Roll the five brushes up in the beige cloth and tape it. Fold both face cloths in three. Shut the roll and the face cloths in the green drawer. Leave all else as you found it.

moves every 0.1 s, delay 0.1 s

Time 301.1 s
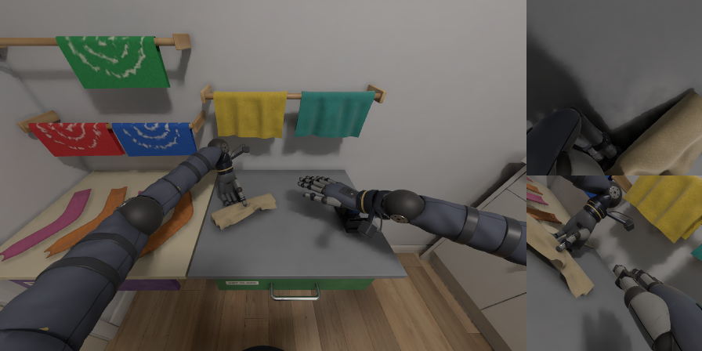C539 R546608344475593528438463569030t555604575i526644597m504654602r483645598l460623586e633561263 L482623360549547427526412461008t516472625i521447626m504451627r487451622l472451610e431579312 E500539

hold
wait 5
L499499500t500482495i499511496m500504497r500500499l500499500
L499499501501501501500t500494498i500497500m499491500r499488501l497488502
L498497503502501502500t499510499i500481501m499477501r499470502l497474502
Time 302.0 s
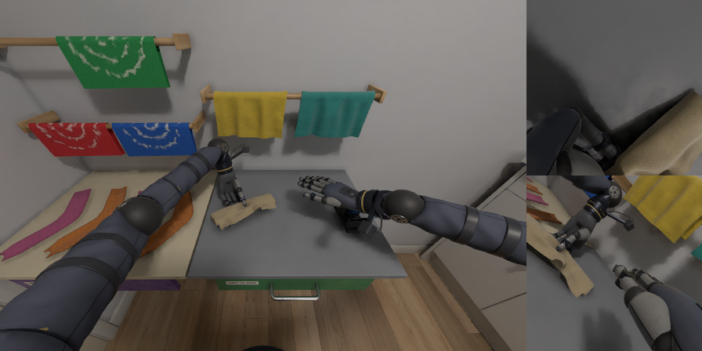C539 R546608344475593528438463569030t555604575i526644597m504654602r483645598l460623586e634561263 L482623361549548427526412460009t516471625i521446627m504449626r487448622l471447610e431579313 E500539

L497497504503500502500t499519499i500471499m499469499r500471500l501467500
L496498505503499502500t499520500i500473498r501482498
L495501506503500502500m501478499r501488498l502489498
L495502506503500502500t500504500i500490499m501480500r502490499l501496498
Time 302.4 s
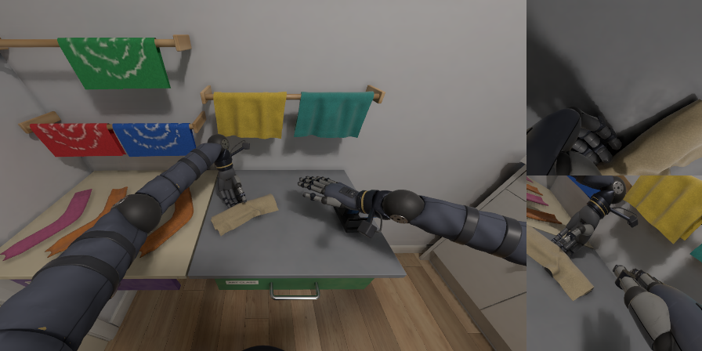C539 R546608344475593528438463569030t555604575i526644597m504654602r483645598l460623586e633561264 L481620363547553429529415456050t514490624i521421625m503430623r487423622l472415610e430577314 E500539

L495502506504500503500i500491500m502477500r501488499
L496500504506500504500i500492500m501475500r501488499
L497499503508500505500i500493500m501476500r500491499
L497498502509500506500m500479500r499500500
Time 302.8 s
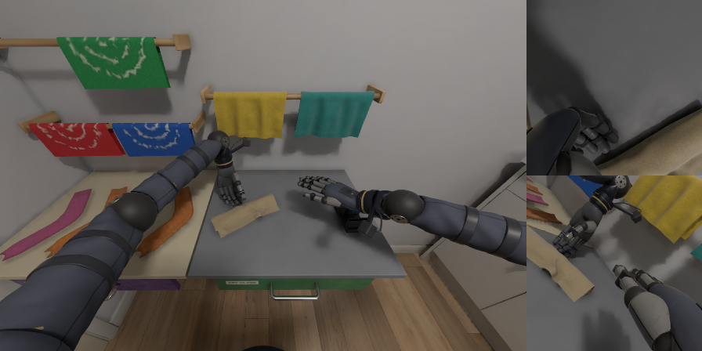C539 R546608344475593528438463569030t555604575i526644597m504654602r483645598l460623586e633561263 L480618364543562435534422448062t515491624i521412625m505415623r488409621l472413609e427576313 E500539

L498497501510500507500i500502500m500484500r499505501
L499496501510500507500i500504500m499490500
L501494499510500506500
L502493497511500507500m499504501r500501500e489495498
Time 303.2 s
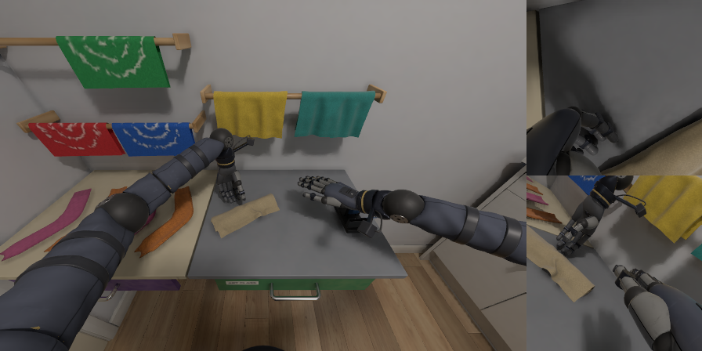C539 R546608344475593528438463569030t555604575i526644597m504654602r483645598l460623586e633561263 L479617364536576445542434437069t515491624i521415625m504400624r487414622l472413609e423576312 E500539

L503494495512500507500m500513502
L505495492512500508500m500514501
L507496490511500508500
L507495490512500508500m500504500
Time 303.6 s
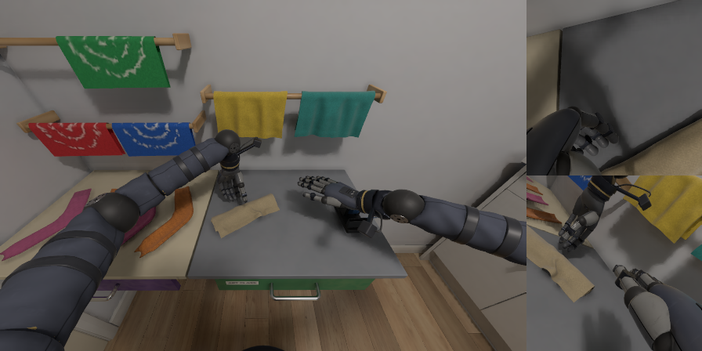C539 R546608344475593528438463569030t555604575i526644597m504654602r483645598l460623586e634561263 L481615362526588460549452427062t515491624i521415625m504414625r488415621l472413609e419575311 E500539

L506495490512500508500m500502500
L506496490511500507500
L506497491509500506500
L505498493507500505500
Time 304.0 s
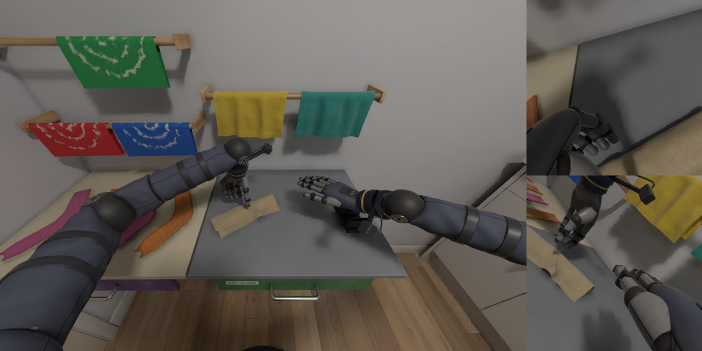C539 R546608344475593528438463569030t555604575i526644597m504654602r483645598l460623586e634561263 L483613358517596476553471420061t515491624i521415625m504415625r488415621l472413609e419574311 E500539

L503498496504500504500
L501499498502500502500
hold
hold
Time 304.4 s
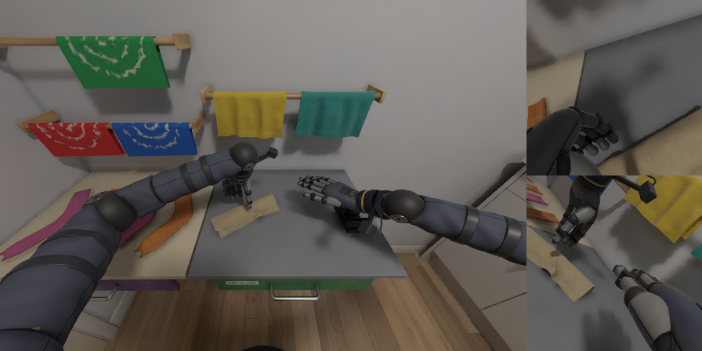C539 R546608344475593528438463569030t555604575i526644597m504654602r483645598l460623586e634561263 L484613357513597480554476419061t515491624i521415625m504415625r488415621l472413609e419574311 E500539

L500500500
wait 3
L501500500
hold
hold
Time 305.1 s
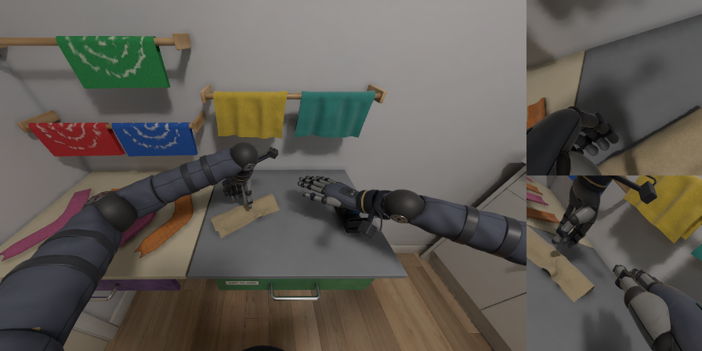C539 R546608344475593528438463569030t555604575i526644597m504654602r483645598l460623586e633561263 L484613357513597480554476419061t515491624i521415625m504415625r488415621l472413609e420574311 E500539

hold
L501501499502501501500t500491500i500509500m500508500r500509500l500510500
L502502497505501503500t500488500i500513500m500512500r500512500l500512500
L504503494509501505500t500497500i500502500m500501500r500506500l500504500
L505504493511502507500t501493499i500503500m500501500r500505500l500503500
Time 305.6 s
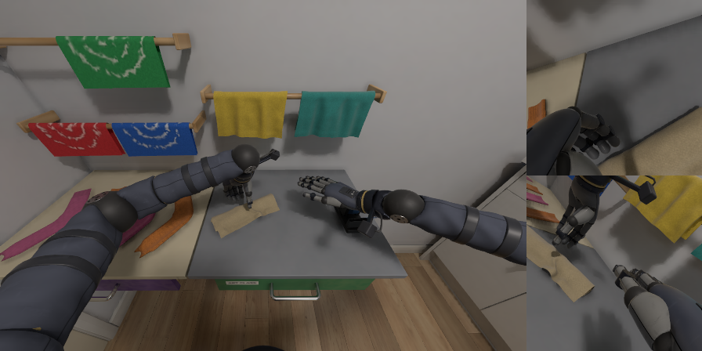C539 R546608344475593528438463569030t555604575i526644597m504654602r483645598l460623586e634561263 L485614357510598485554482418043t515482624i521425625m504424625r488424622l472423609e420574311 E500539

L505505493511502507500t500497500i500503500m500504500
L505505493512502507500m500505500e505498502
L505506493512502507500t500501500i500500501m499500500
L505506493511502507500t500495500i500502500m499500500
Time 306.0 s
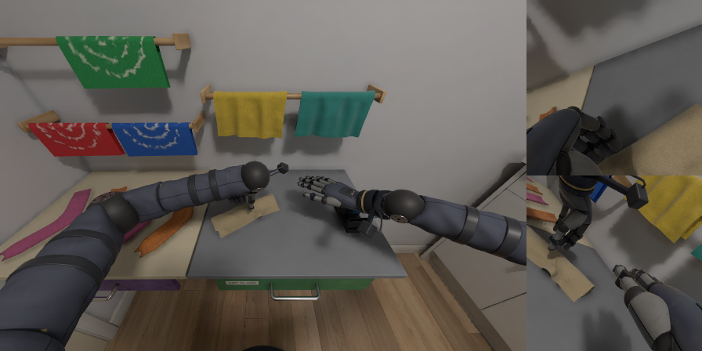C539 R546608344475593528438463569030t555604575i526644597m504654602r483645598l460623586e633561263 L486616355501600500552500415038t515479624i521427625m504426625r488427621l472425609e421574312 E500539

L504507494509502506500t500501500i500501500
L503506495507501505500t500496500i500503500m501502500
L502506497505501504500t500501500i501500500m501502500
L501507499503501502500t500501500i500499500
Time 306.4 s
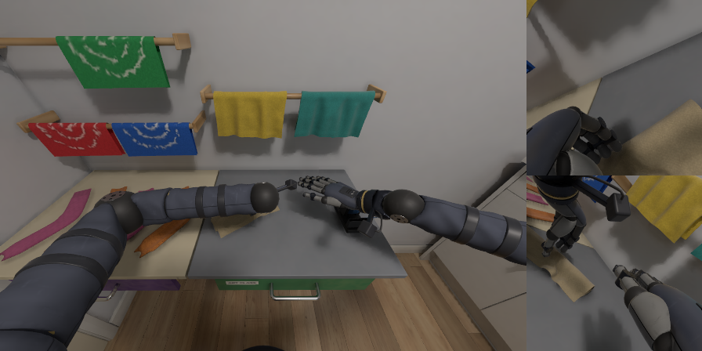C539 R546608344475593528438463569030t555604575i526644597m504654602r483645598l460623586e633561263 L488618353491598516549518415035t515477624i521428626m504427625r488427621l472425609e425575312 E500539

L500508500502500501500i500499500
L500507500502500501500
L500505500
L500504500501500500500
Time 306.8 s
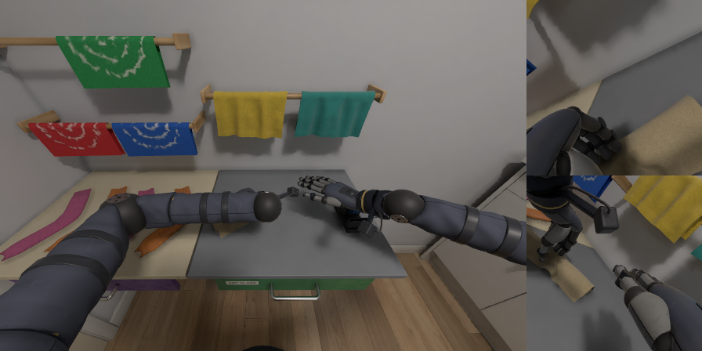C539 R546608344475593528438463569030t555604575i526644597m504654602r483645598l460623586e634561263 L488621353489598519548522415036t515479624i521427626m504428625r488427621l472425609e425577312 E500539

hold
hold
hold
Lm499500500
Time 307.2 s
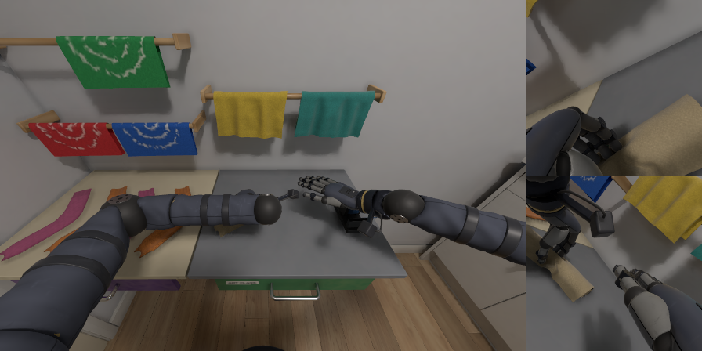C539 R546608344475593528438463569030t555604575i526644597m504654602r483645598l460623586e634561263 L488622353489597520548523415036t515479624i521427626m504428625r488427621l472425609e425577312 E500539

hold
hold
hold
hold
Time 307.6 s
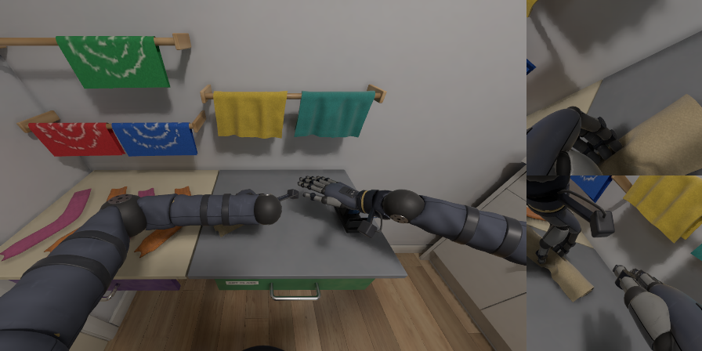C539 R546608344475593528438463569030t555604575i526644597m504654602r483645598l460623586e633561263 L488622353489597520548522415037t515479624i521427626m503428625r488427621l472425609e425577312 E500539

B498500500
Lm501500501 B487500500
B471500500
B457500500
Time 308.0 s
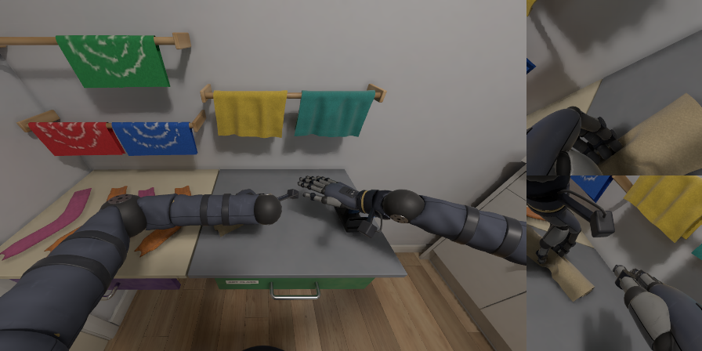C539 R546609343475593527438463570030t555604575i526644597m504654602r483645598l460623586e633561261 L488622352489598519548522415037t515479624i521427626m504427625r488427621l472425609e425577311 E500539

Li500501500 B450500500
B450500500
Lm500500499 B456500500
L500502502 B468500500
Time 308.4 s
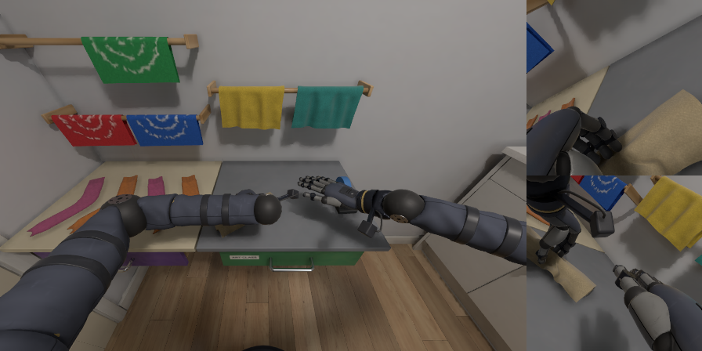C539 R546608344475593528438463569030t555604575i526644597m504654602r483645598l460623586e634561262 L488622353489597520548523415036t515479624i521428626m504427626r488427621l472425609e425577311 E500539

B484500500
hold
hold
hold
